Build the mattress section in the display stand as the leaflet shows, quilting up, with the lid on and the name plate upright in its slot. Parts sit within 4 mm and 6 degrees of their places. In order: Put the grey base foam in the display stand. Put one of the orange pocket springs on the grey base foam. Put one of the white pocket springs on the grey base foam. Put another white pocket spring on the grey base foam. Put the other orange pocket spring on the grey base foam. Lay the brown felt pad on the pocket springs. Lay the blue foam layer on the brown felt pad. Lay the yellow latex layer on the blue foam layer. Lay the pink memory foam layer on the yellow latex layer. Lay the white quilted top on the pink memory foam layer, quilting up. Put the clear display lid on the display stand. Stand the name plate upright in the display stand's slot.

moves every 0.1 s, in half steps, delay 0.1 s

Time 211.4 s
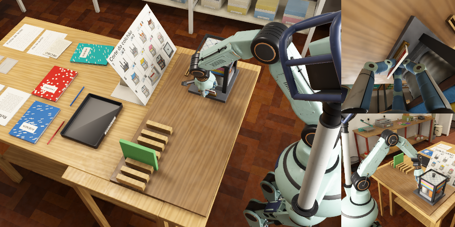C553 R527793508519594530538465586001t500487646i505503646m494503646e569677452

R503504510499500497500
R503506508501498498500
R503508508500496500500
R503506508
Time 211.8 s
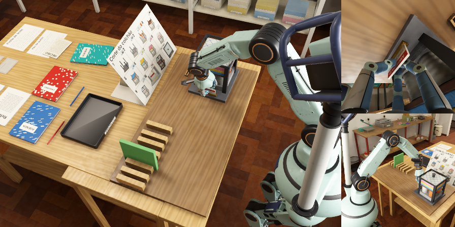C553 R528793510521594528537466586001t500487646i505503646m494503646e568678454

R502504505
hold
hold
Ri484490489
Rt500507496i490494493m509495493
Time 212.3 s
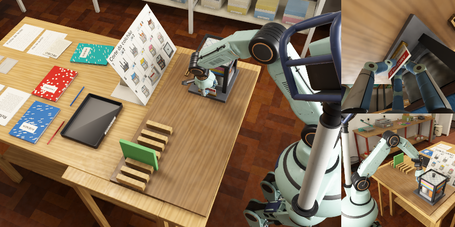C553 R528794510520594528537466587001t500487646i505503646m494503646e568678454

Rt500499499i503501498m498501498
Rt500493501i511506500m490506500
Rt500493502i512506501m490506501
Rt500493502i512506502m490505502
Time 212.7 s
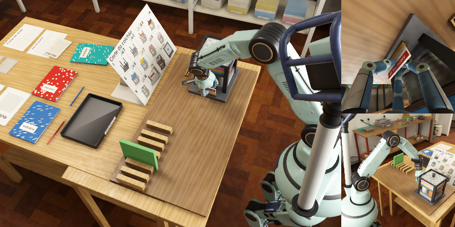C553 R528794510520594528537466587011t500484646i510506645m489506645e568679454

R500500500t500497501i506503501m495502501
Ri502501500
R500498500t500501500
R501490498
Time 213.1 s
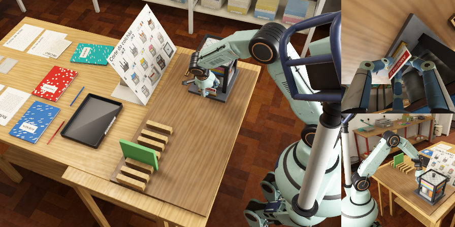C553 R528794510520594528537466587025t500479647i518511647m482510647e568679454

R500480494502500501500
R501470487506500502500
R501464481509500504500
R500460468510500502500
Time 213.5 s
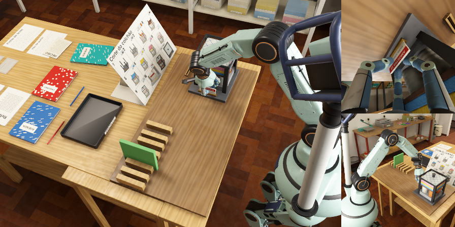C553 R528790509520593530537465586024t500480647i518510647m482510647e570676452

R501462453512500503500
R502470451510500502500
R502476458507500503500
R499486474506500502500
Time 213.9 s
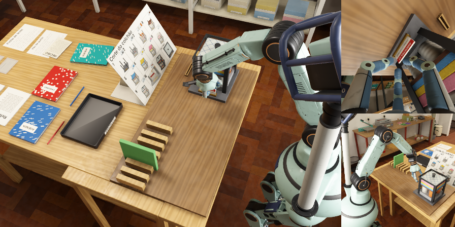C553 R529782499517591538538458583024t500480647i518510647m482510647e575669444

R500496489
R499500497
hold
hold
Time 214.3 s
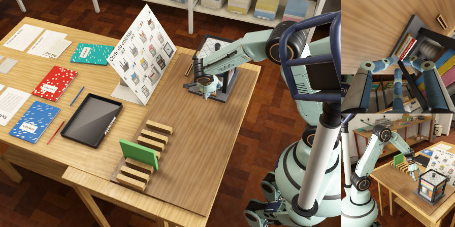C553 R528780497517590540538457582024t500480647i518510647m482510647e577668442

hold
hold
hold
hold
hold
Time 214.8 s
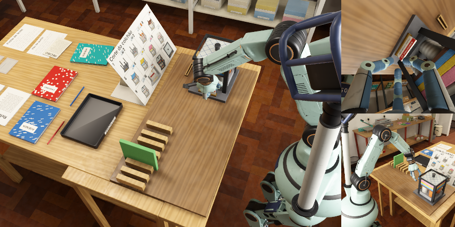C553 R528780497517590540538457582024t500480647i518510647m482510647e577668442

hold
hold
hold
R501496498t500499500i501500500m499501500
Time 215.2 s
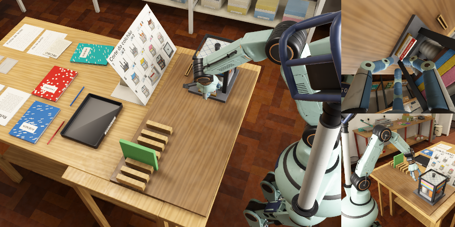C553 R528780497517590540538457582024t500480647i518510647m482510647e576668442

R507480481501496503500t500487500i511506500m489507500
R515460463502492505500t500480500i517510500m483510500
R521442446501490509500
R522434438503490510500
